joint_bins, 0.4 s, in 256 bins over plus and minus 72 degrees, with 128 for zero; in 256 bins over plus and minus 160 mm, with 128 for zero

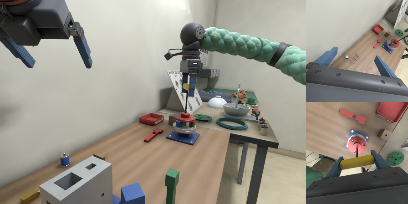R joints -47 118 67 122 -66 93 -161, 600 -311 194, 0 0 -100, 60 -80 0, 79. L joints 116 53 -93 114 -74 52 9, 743 102 288, 41 -62 -67, -82 -57 3, 110. Torso joints 455. Camera 393 293 283, 50 -84 -22, -85 -52 4

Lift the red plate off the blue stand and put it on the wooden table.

129 128 128 128 128 128 131 161 128 127 128 129 126 128 130 162 128
